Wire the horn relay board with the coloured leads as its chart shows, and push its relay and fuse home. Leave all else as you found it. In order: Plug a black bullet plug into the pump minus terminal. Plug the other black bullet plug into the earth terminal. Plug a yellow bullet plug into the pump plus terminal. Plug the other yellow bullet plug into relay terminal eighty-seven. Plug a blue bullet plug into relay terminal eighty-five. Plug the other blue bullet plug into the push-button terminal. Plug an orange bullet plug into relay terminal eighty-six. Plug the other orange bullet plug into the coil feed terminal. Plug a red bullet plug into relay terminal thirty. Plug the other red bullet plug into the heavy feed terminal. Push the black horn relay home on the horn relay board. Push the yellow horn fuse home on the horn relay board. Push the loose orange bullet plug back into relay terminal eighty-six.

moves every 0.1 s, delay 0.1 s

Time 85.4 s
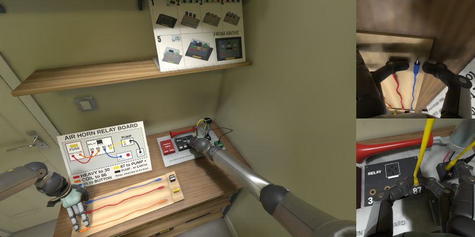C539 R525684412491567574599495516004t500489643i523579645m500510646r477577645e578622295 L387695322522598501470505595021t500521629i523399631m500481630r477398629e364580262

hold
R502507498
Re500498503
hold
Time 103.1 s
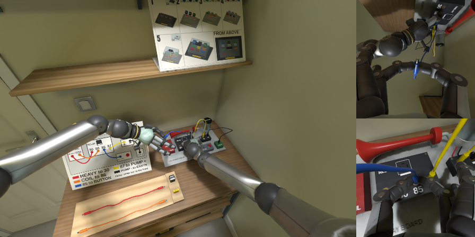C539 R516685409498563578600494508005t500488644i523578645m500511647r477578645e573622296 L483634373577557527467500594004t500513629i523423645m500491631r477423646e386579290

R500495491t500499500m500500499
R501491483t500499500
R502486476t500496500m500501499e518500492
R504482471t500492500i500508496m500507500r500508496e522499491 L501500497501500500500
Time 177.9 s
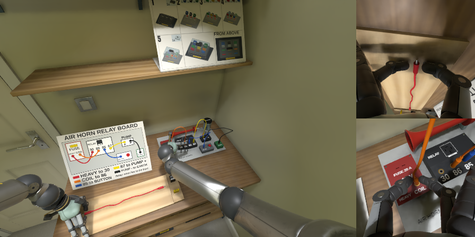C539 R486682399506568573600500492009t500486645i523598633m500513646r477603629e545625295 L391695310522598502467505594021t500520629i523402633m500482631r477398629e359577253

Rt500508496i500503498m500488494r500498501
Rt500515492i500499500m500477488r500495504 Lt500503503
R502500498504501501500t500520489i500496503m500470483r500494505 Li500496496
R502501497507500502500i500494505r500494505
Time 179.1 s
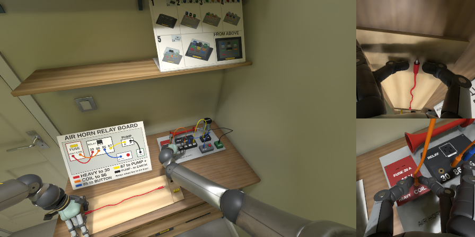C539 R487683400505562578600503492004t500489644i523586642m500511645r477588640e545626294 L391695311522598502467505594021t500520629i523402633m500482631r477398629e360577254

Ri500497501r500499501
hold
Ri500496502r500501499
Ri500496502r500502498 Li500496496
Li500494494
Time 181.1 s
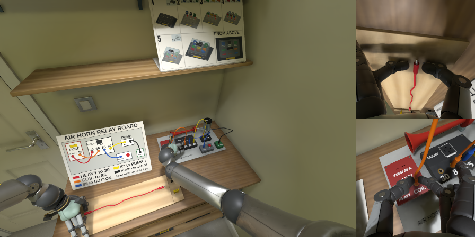C539 R487682399505563577600502492004t500489644i523578645m500511646r477582644e546626293 L391695310522598502467505594021t500520629i523402633m500482631r477398629e359577253

R499498499t500499500m500499500 Lt500496501m500505500
Rm500501500 Lt500496500
R500497497t500499500 Lt500496500m500505500
R501495490m500500499e507501501 Lt500497500m500505500
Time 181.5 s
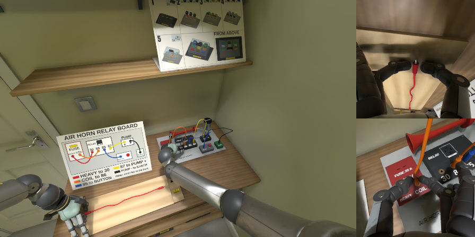C539 R486682399505563577600502492008t500488644i523578645m500514647r477582644e546626293 L391695310522598502467505594013t500517629i523402633m500486631r477398629e360577253

R501492483t500499500m500500499 Lm500505500
R501487478t500495500i500502499m500504500r500501499 Lt500497501m500505500
R499484473t500492500i500513493m500506500r500511493 Lt500497501m500501500
R497483468500498499500i500518489r500515490 Lt500500499m500502499r500501501
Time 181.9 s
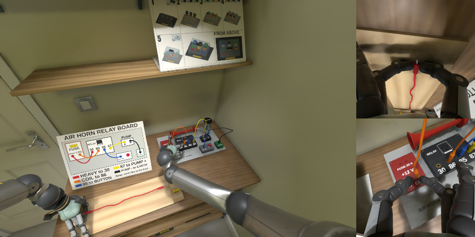C539 R486677391505563578600503492012t500486644i523579645m500515646r477582643e550627292 L391695310522598502467505594007t500515629i523402633m500490631r477398629e359577253

R494483463499495498500t500494501i500518488r500516489e517501500 Lt500499499i500499499m500505497r500505504
R491488461499490496500i500512491m500502501r500511492 Li500502502r500506505
R488494461500486494500i500508493r500507494 Lt500498499i500504503m500506497r500506505
R486498462500484493500i500505496 Li500504503m500505498r500506505
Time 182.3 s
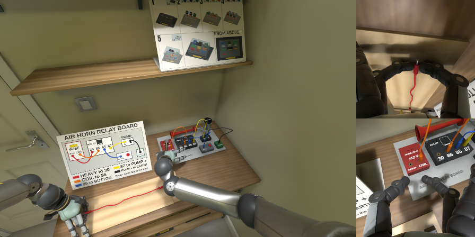C539 R482671376498564577600498503022t500479645i523598633m500519646r477600632e558628291 L391695310522598502467505594006t500515628i523403634m500491630r477402633e360577253

R485499462499483493500e514500498 Li500504503r500507505
R485499463499483493500i500502499e513499499 Li500505504r500507505
R485499463499483493500r500502498e511499498 Lr500507504
R485499463499483494500e509500497 Lr500507504
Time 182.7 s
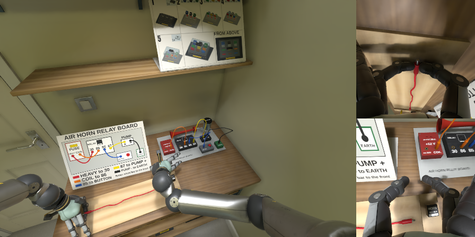C539 R475671359486565575595488529023t500479645i523603629m500520647r477598633e565628291 L391695310522598502467505594006t500515628i523404635m500491630r477409638e360577253

R485499462499483494500e508501497
R485498463499483493500r500503498e506501498 Lr500505503
R485498462499483493500e504501498
R485499463499483494500r500504497e503501496
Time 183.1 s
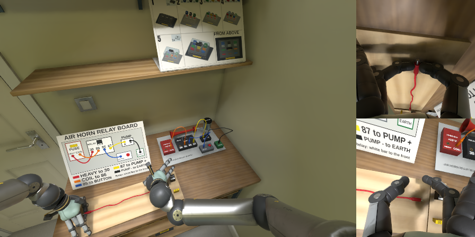C539 R467670343474568568583479552023t500479645i523602629m500520647r477598633e568627291 L391695310522598501467506594006t500515628i523405636m500491630r477415641e360577254

R487502463499484494500r500504496
R497512465499488495500 L501498500
R508521468499492497500 L501495500
R512522477500496499500r500504496 L500492500
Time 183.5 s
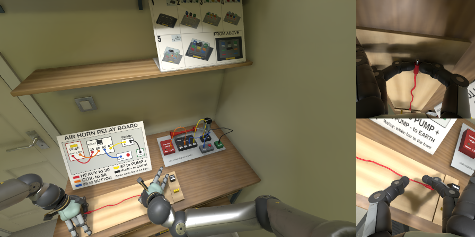C539 R463674328466571561568474568023t500479645i523602629m500520647r477599632e570627289 L392694310522598501467506594006t500515628i523406636m500491630r477416642e360577254

R512517486r500504496 L501491499
R507508494 L501494499
Lt500498500i500500499m500503499r500499499
Li500498498r500496498
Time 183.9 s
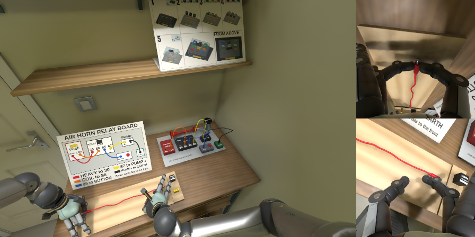C539 R467680323465571561566473570023t500479645i523602629m500520647r477599632e574628287 L391692310522598502467505594006t500515628i523409639m500491630r477417643e359575253

Li500496497r500494497
Lr500494497
Lr500496497
R501500499 L502499498
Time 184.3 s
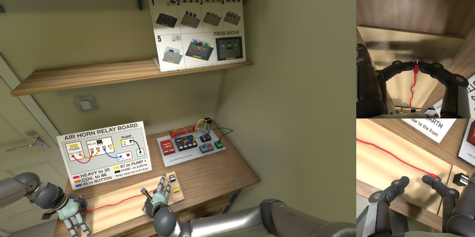C539 R467680323465572560566473570023t500479645i523602629m500520647r477599632e574628287 L391692310522598502467505594005t500514629i523408638m500492631r477411640e359575252

Lt500498499i500497497m500503498
hold
hold
R500499498t500497500m500503500 L501497499t500496498i500497498m500506497r500501501
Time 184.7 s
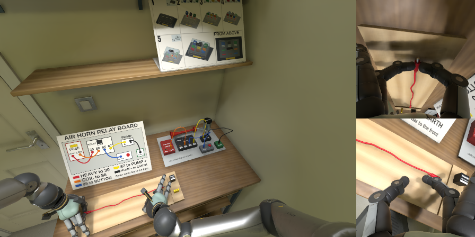C539 R467680323465572561567473570023t500479645i523602629m500520647r477599632e574628287 L391692310522598502467505594004t500514629i523408638m500492630r477410638e359575252

R499499498t500493500m500506500 L501494499t500495497i500499499m500507496r500505503
Rt500494500 L500486499502500498500i500501500r500506504
L500476500503500494500i500502502r500507504
R501499499 L500462500504500490500i500505503m500508496r500507504
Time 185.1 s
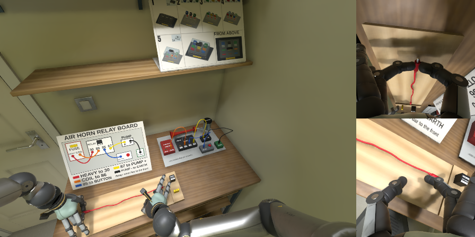C539 R466680322465572560567473570033t500474645i523602629m500525647r477599632e573628287 L391688310524597503467505594004t500514629i523409638m500492630r477414641e358574250

L500453499505500488500t500494497i500507504
L500447499506501486500i500506503r500504502
L500446498507501485500t500493496i500505503m500510494r500503501
L500448499507501485500t500492496i500505502m500512493
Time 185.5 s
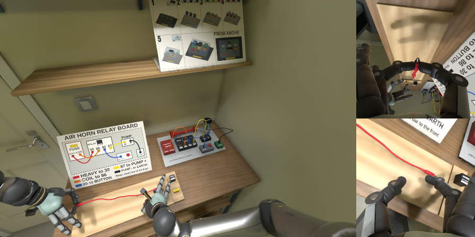C539 R466680323465572561567473570035t500473645i523602629m500526647r477599632e573628287 L391667310542590511469503595004t500514629i523416642m500492631r477420644e354566239

L502448500507501484500t500491495i500505502m500513492
L509454502506501486500t500490494m500515490
L517460505505501488500t500489493i500503501m500516489
L525466508504501490500
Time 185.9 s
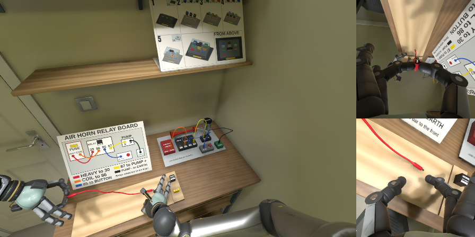C539 R466680323465572561567473570035t500473645i523602629m500526647r477599632e573628287 L393648311558579518470501595004t500514629i523421644m500492631r477422645e352560228

L531471510504500491500t500491494m500514491r500501500
L533476510503500493500t500494496i500501501m500510494r500501501
L534479509502500495500t500495497i500501501m500508495
L532482509
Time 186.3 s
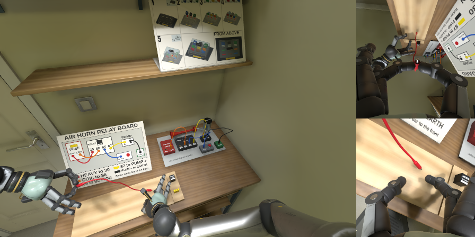C539 R466680323465572560567473570035t500473645i523602629m500526647r477599632e573628287 L405635315568570522470500595004t500514629i523422645m500492631r477423645e352559227

L529486508
L525489507
L520492505e500497509
L511494503e500497507
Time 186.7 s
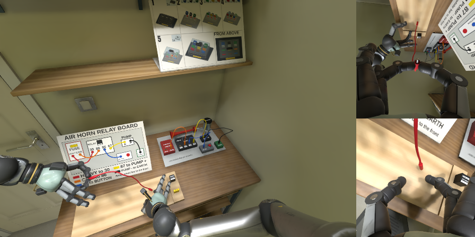C539 R466680323465572561567473570035t500473645i523602629m500526647r477599632e573628287 L419629319570568522470500595004t500514629i523423646m500492631r477423646e352560230

L504497501
L502500498500500499500
hold
hold
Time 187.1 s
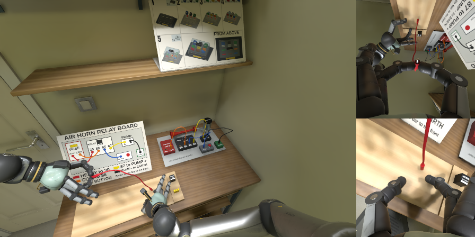C539 R466680323465572561567473570035t500473645i523602629m500526647r477599632e573628287 L420628320570568522470500595004t500514629i523423646m500492631r477423646e352559232

R503504507501499503500t500502500m500498500r500504497e508500498
R504508515503499507500t500506500m500494500
R503510517503499507500
R498509517503499505500t500503500m500498500
